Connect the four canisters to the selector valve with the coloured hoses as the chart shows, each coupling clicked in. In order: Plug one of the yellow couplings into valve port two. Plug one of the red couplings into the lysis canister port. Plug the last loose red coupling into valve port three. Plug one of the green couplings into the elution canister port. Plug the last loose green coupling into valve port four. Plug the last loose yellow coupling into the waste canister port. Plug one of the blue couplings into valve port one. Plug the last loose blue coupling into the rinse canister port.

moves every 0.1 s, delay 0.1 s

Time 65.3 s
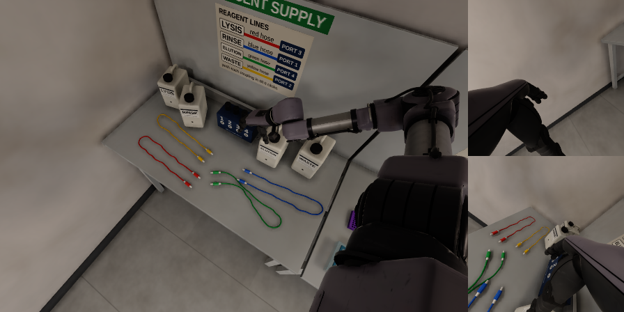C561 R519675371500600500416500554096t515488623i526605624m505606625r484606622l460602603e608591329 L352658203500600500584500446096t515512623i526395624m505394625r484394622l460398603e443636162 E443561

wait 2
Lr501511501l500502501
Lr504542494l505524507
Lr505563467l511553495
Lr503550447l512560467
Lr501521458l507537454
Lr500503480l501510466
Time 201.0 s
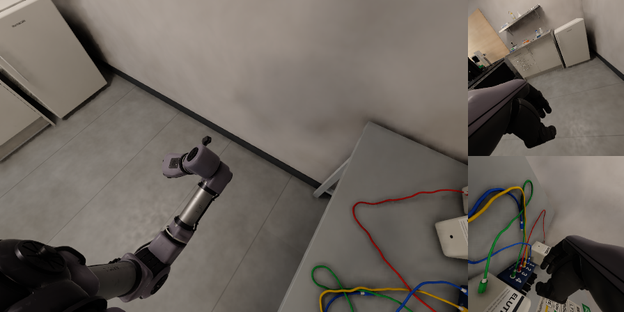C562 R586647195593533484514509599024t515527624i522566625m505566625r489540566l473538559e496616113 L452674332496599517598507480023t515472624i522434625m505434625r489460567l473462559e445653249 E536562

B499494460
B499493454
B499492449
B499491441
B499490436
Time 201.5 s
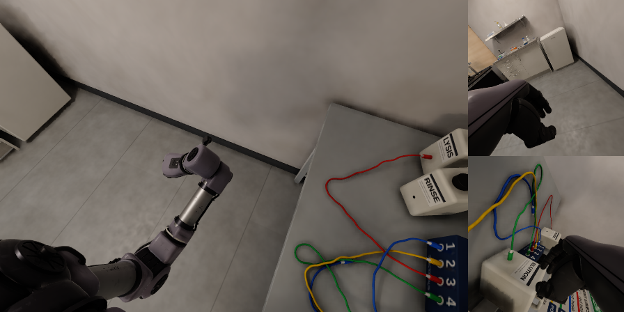C562 R586647195593533484514509599024t515527624i522566625m505566625r489540566l473538559e496616113 L452674332496599517598507481023t515472624i522434625m505434625r489460567l473462559e445653249 E536562

B499489433
B499488429
B499488425
B499488423
B498488421
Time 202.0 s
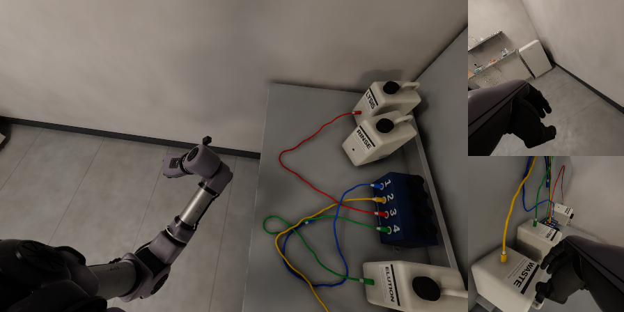C562 R586647195593533484513509599024t515527624i522566625m505566625r489540566l473538559e497616113 L452674332496599517598507481023t515472624i522434625m505434625r489460567l473462559e445653249 E536562

B498487417
B499487418
B499487418
B499487419
B498487420
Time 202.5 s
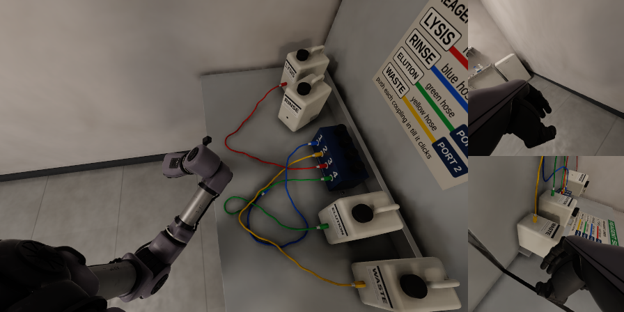C562 R586647195593533484513509599024t515527624i522566625m505566625r489540566l473538559e497616112 L452674332496599517598507481023t515472624i522434625m505434625r489460567l473462559e445653249 E536562

L500500499 B498488424
B499488425
B499488428
B499489434
B499490439
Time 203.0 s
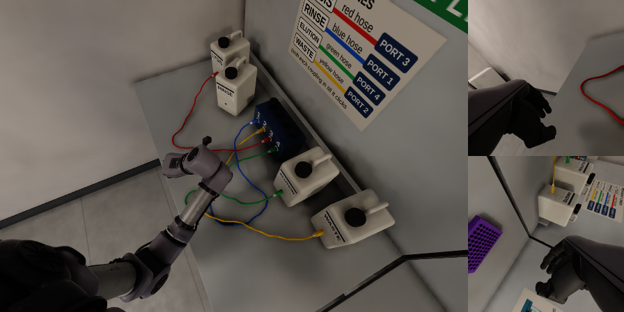C562 R586647195593533484513509599024t515527624i522566625m505566625r489540566l473538559e496616113 L452674331496599517598507481023t515472624i522434625m505434625r489460567l473462559e445653249 E536562

B499491444
B499492449
R500500500 B500494457
B500494462
B500495469
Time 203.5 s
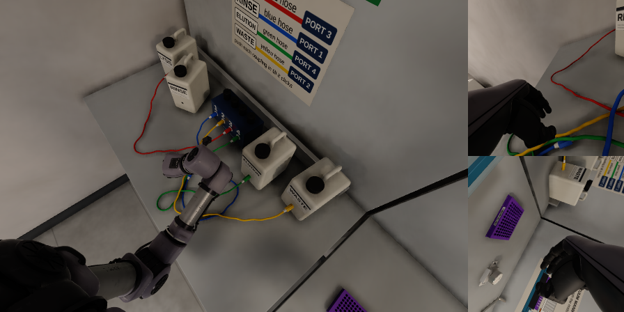C562 R586647195593533484514509599024t515527624i522566625m505566625r489540566l473538559e496616113 L452674331496599517598507481023t515472624i522434625m505434625r489460566l473462559e445653249 E536562

B499496477
B499498484
B500499492
hold
hold
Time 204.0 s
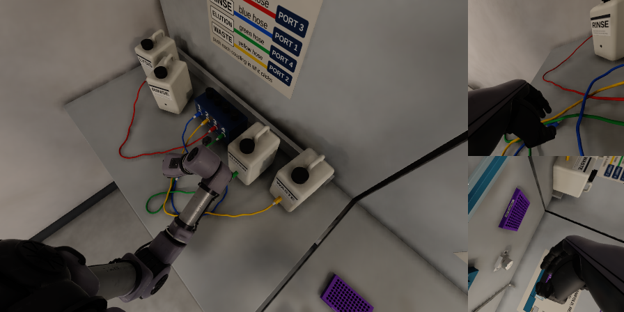C562 R586647195593533484514509599024t515527624i522566625m505566625r489540566l473538559e496616113 L452674331496599517598507481023t515472624i522434625m505434625r489460566l473462559e445653249 E536562

hold
hold
hold
hold
L504505502
L509511504
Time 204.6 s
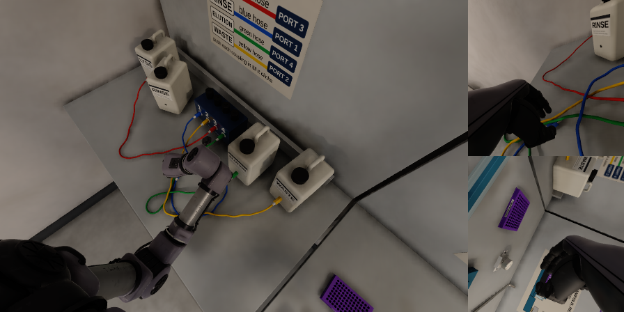C562 R586647195593533484514509599024t515527624i522566625m505566625r489540566l473538559e496616113 L453675332496599517598507481023t515472624i522434625m505434625r489460567l473462559e445653249 E536562

L510517506
L509520508
L505520509
L503517509
L500512510
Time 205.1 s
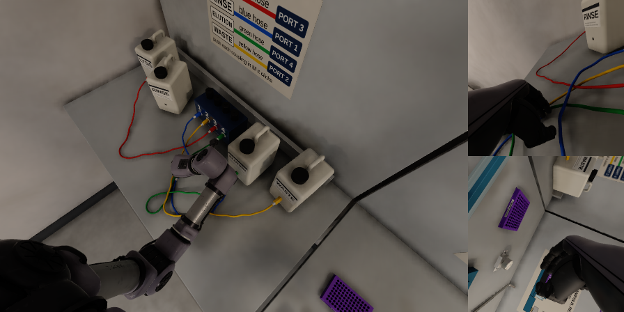C562 R586647195593533484514509599024t515527624i522566625m505566625r489540566l473538559e496616113 L457685336496599517598507481023t515472624i522434625m505434625r489460567l473462559e448653251 E536562

L497508511
L495505510
L493502509
L490501506
L488501503
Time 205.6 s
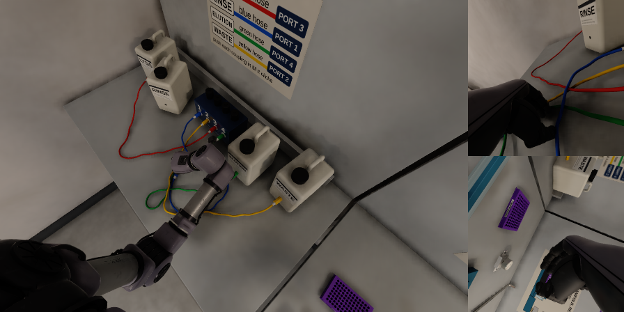C562 R586647195593533484514509599024t515527624i522566625m505566625r489540566l473538559e496616113 L453687341496599517598507480023t515472624i522435625m505434625r489460567l473462559e444652256 E536562

L489500501t500500501i500499501
L491500500i500498501
hold
L497500499i500496501
hold
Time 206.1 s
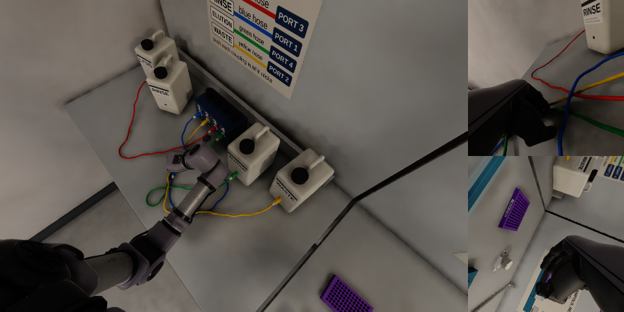C562 R586647195593533484514509599024t515527624i522566625m505566625r489540566l473538559e496616113 L450687341496599517598507480022t515472625i522436625m505434625r489460567l473462559e441653256 E536562

Li500495501
L500500500499499500500
L500501504495499500500
L501501509490499500500i500496501
L499500512490499500500
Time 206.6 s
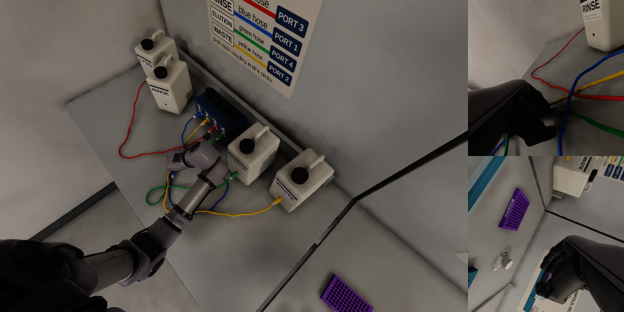C562 R586647195593533484514509599024t515527624i522566625m505566625r489540566l473538559e496616113 L450688343496599509598505481023t515472625i522434625m505434625r489460567l473462559e442652261 E536562

L497500512491499500500
L493501508494499500500
L489500506
L487500504
L487501502
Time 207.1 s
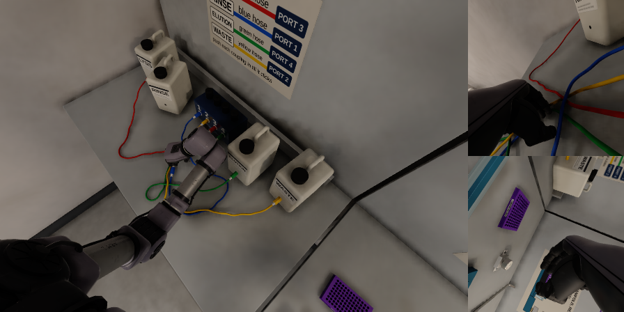C562 R586647195593533484514509599024t515527624i522566625m505566625r489540566l473538559e496616113 L446687347496600500598504482022t515472625i522436625m505435625r489460567l473462559e440650268 E536562

L489501501i501494501
L492501500
Li501492502
L497501499i501493501
hold
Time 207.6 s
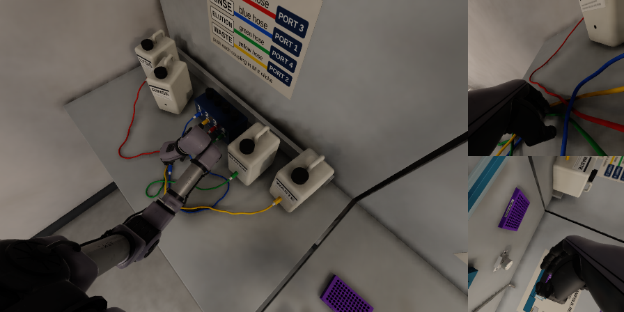C562 R586647195593533484514509599024t515527624i522566625m505566625r489540566l473538559e496616113 L443688348496600500598504482024t515472625i522432626m505435625r489460567l473462559e437650269 E536562

hold
L501499499500500498500
L502498499501500497500i500498501
L502498499501500497500i500499501
L502498499i500501500
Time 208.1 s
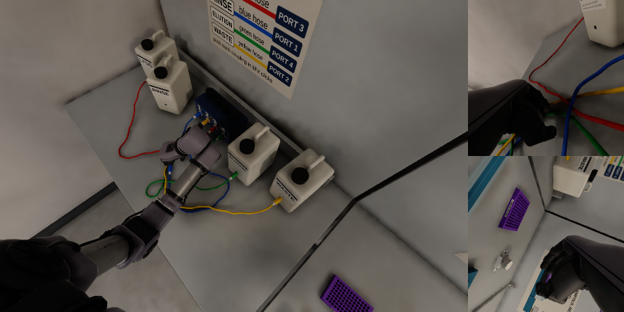C562 R586647195593533484514509599024t515527624i522566625m505566625r489540566l473538559e496616113 L444687347500600501598501481025t515472625i522430626m505434625r489460567l473462559e436650268 E536562

L501499500500500499500
Li500502499
Li500503499
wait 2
L499499502502500501500i500502500
L497499504503501502500
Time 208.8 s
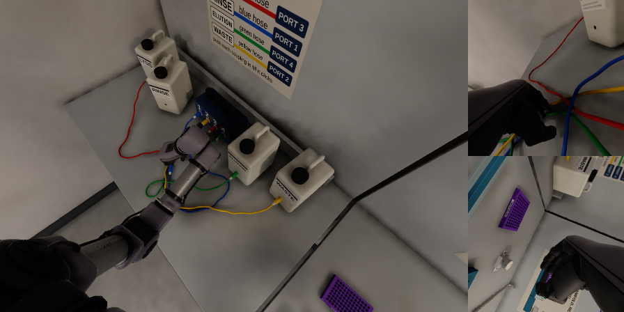C562 R586647195593533484514509599024t515527624i522566625m505566625r489540566l473538559e496616113 L444687347500600502598500482024t515472625i522433625m505435625r489460567l473462559e436650268 E536562

L494501504503501502500
L492501502503500501500
L492501498
L492502494i500499500
L493502490m500498501
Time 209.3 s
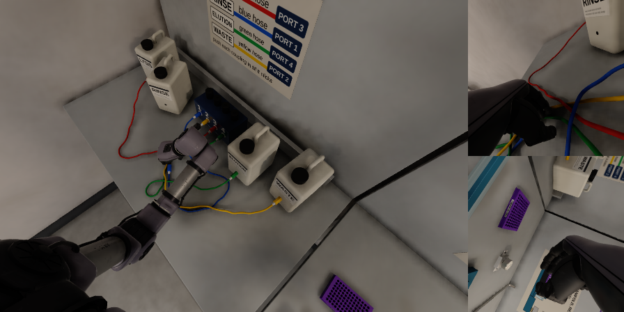C562 R586647195593533484514509599024t515527624i522566625m505566625r489540566l473538559e496616113 L441687348498600506598503481022t515472625i522436625m505435625r489460567l473462559e432650266 E536562

L495501487i500497501
L497501487
L498500489
L499500494i500499500
Li500500499
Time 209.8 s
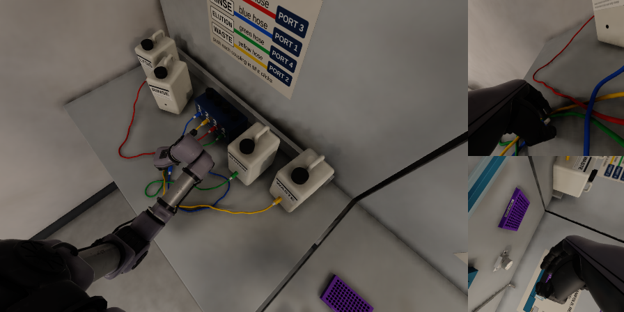C562 R586647195593533484514509599024t515527624i522566625m505566625r489540566l473538559e496616113 L439687342498600506598503481024t515472625i522433626m505434626r489460567l473462559e430651261 E536562

hold
Li500501500
L500500499
L500499494500501501500m500499500
L500499488501502501500
L501500485
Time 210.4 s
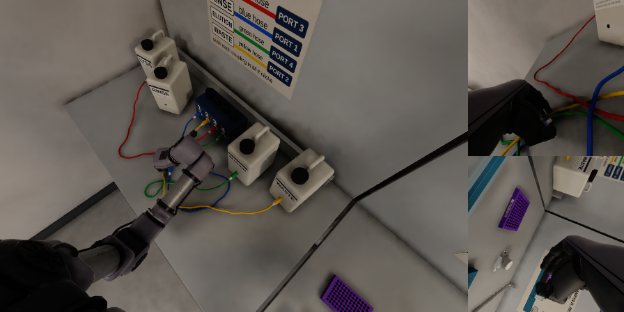C562 R586647195593533484514509599024t515527624i522566625m505566625r489540566l473538559e496616113 L439687340497600506598504480023t515472625i522434625m505434625r489460567l473462559e429652258 E536562

L501500486501501500500
L504500490502502500500m500501500
L507500492502503500500
L511500493502503500500
L514500494502504501500
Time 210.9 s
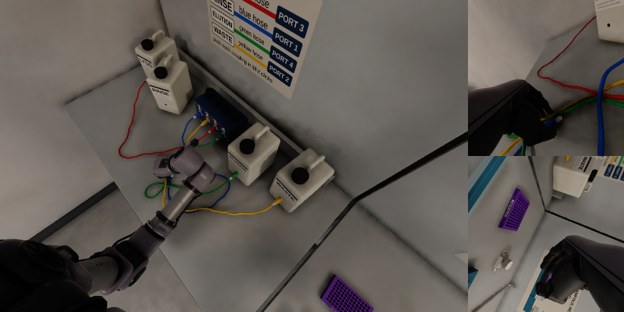C562 R586647195593533484514509599024t515527624i522566625m505566625r489540566l473538559e496616113 L441687334498599510597505476023t515472625i522434625m505434626r489460567l473462559e432653251 E536562

L514501494503504501500
L512502494503504501500
L508502496503504500500m500502499
L504503498
hold
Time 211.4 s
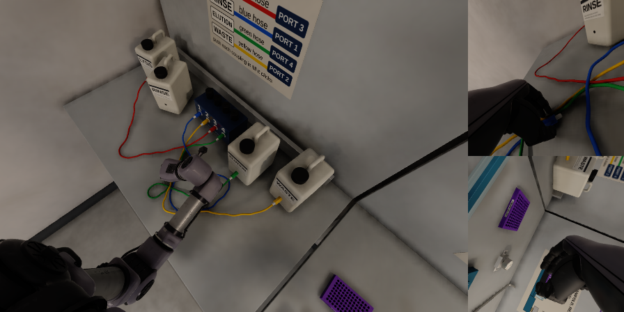C562 R586647195593533484514509599024t515527624i522566625m505566625r489540566l473538559e496616113 L447687332497599515595507469024t515472625i522434625m505433625r489460567l473462559e436654245 E536562

L501501500500500500500
hold
hold
hold
L502499498500502500500
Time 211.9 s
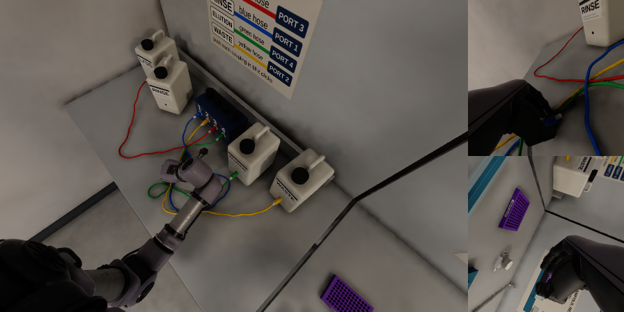C562 R586647195593533484514509599024t515527624i522566625m505566625r489540566l473538559e496616113 L447687332497599515595508469023t515472625i522434625m505434625r489460567l473462559e437654245 E536562

L504498495500504500500m500503500
L507499492501506499500
L510500491501508499500m500502499
L512500490501509499500m500502499
L511501491501509499500
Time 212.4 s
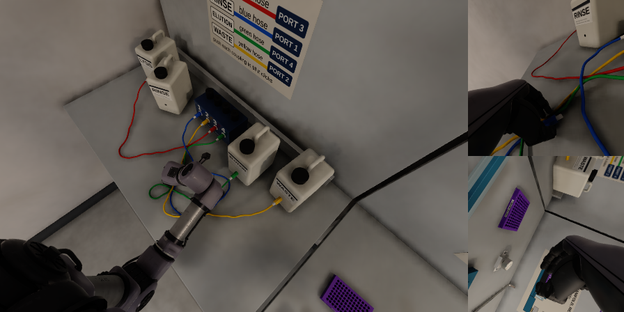C562 R586647195593533484514509599024t515527624i522566625m505566625r489540566l473538559e496616113 L451687329500599516591507459023t515472625i522434625m505434625r489460567l473462559e439653237 E536562

L507503493501507499500
L504504496
L502505498499501500500
L501504498
Lm500504499
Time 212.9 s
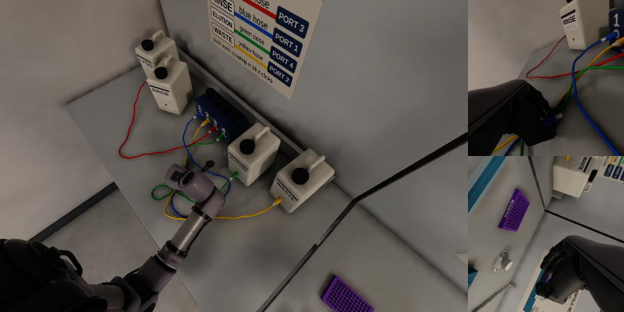C562 R586647195593533484514509599024t515527624i522566625m505566625r489540566l473538559e496616113 L454687327501599517587507451024t515472625i522434625m505433625r489460567l473462559e439653233 E536562

hold
Lm500505499
Lt500497500i500502500m500502499
L501502498497501504500t500494500i499505500m500501500
L502502498494502508500t500494500i499506500
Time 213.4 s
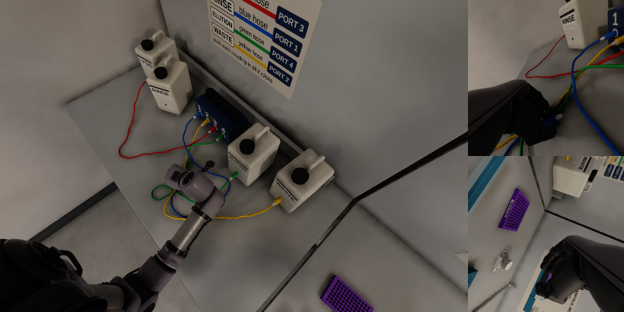C562 R586647195593533484514509599024t515527624i522566625m505566625r489540566l473538559e496616113 L454688327499599516586509450020t515470625i522436626m505433625r489460567l473462559e440653234 E536562

L502502498494501509500t500494500i499506500m500501500
L501502498496499508500t500494500i499506500
L500502497499499507500t500498499i500503499m500502499
L499502497500500505500t501492497i500506498m500506498r500500499
L499502497t501488496i499508497m500508498r500500497l500500497
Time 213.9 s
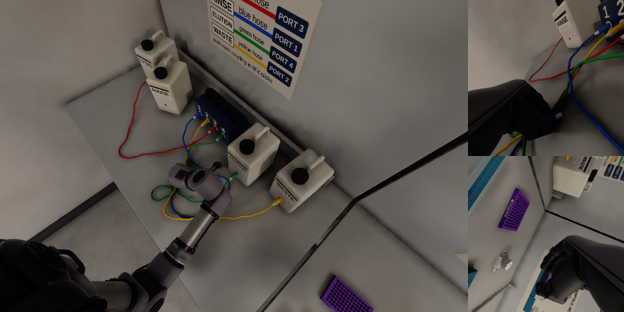C562 R586647195593533484514509599024t515527624i522566625m505566625r489540566l473538559e496616113 L454688326486598511584518449014t515465625i522440626m505433626r489460566l473462559e445653236 E536562

L499502498500499501500t501486496i499509498m500509498
Li499509497r500500497
Lt502487496r500500497l500500498
L500501498t502485495i499510497m500509497r500500497l500500498
L500498498t503482494i499511496m500510496r500500497l500500498
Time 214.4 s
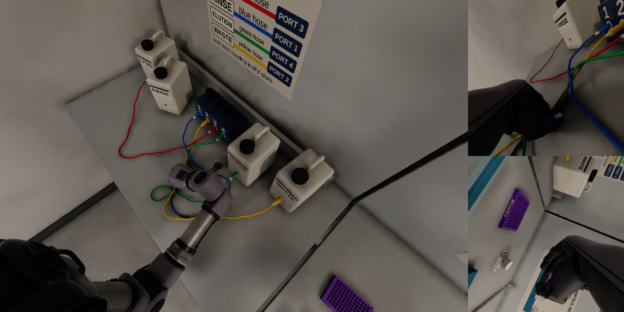C562 R586647195593533484514509599024t515527624i522566625m505566625r489540566l473538559e496616113 L454688326485598512584519449012t514464624i522440626m505434626r489460561l473462555e445653236 E536562

L500494498r500500497l500499498
L500490498l500499498
L502486499i499511496r500499498l500499498
L504487500
L504490500r500499498l500499499
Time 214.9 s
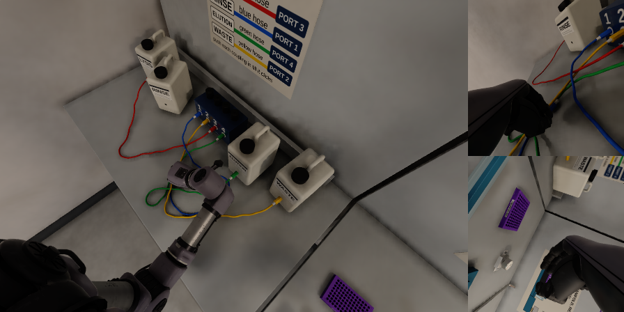C562 R586647195593533484514509599024t515527624i522566625m505566625r489540566l473538559e496616113 L455682326485598511584519450000t515454622i521445624m505443622r488459558l473461552e447653236 E536562

L502495500t500508503i500498501m500496503r500501508l500501507
Lt500504503i500502501m500499503r500501509
Lt500502502m500500502
Lt500502500i500501500
L500501501501497501500t500508500i501493500m500498500
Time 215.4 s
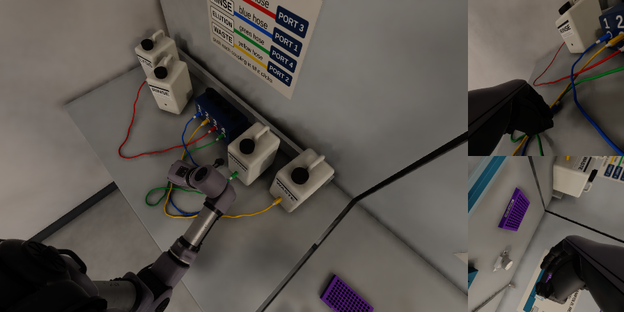C562 R586647195593533484514509599024t515527624i522566625m505566625r489540566l473538559e496616113 L455681326485598511584519450000t515458624i521446626m505442625r489460566l473462559e448653236 E536562

L499503503502493502500t500512500i501490500m500494500
L497506507502490502500t500512500i501489500m500492500
L495508510503488502500
L495509510503488502500
L496508508503489502500
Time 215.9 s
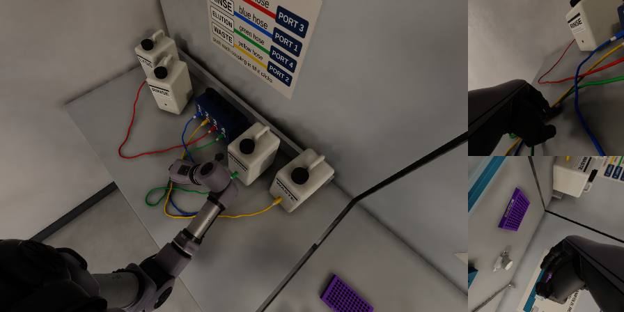C562 R586647195593533484514509599024t515527624i522566625m505566625r489540566l473538559e496616113 L453684329479597512591524467023t515472624i522434625m505434625r489460566l473462559e449653244 E536562

L495505505502493502500
L492502503
L491501502
L491500501
L492501501
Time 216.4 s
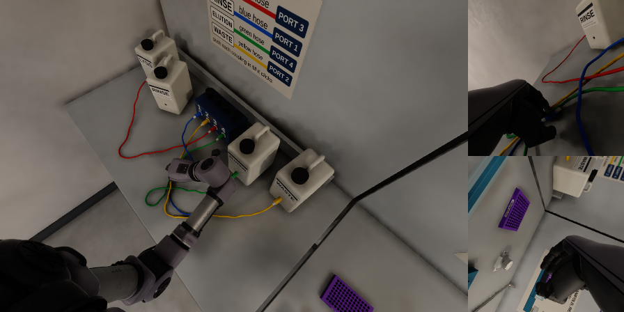C562 R586647195593533484514509599024t515527624i522566625m505566625r489540566l473538559e496616113 L449685331476596513593526473023t515472624i522434625m505434625r489460566l473462559e446653247 E536562

L492502501
L493503501
L495504501
L497503500
hold
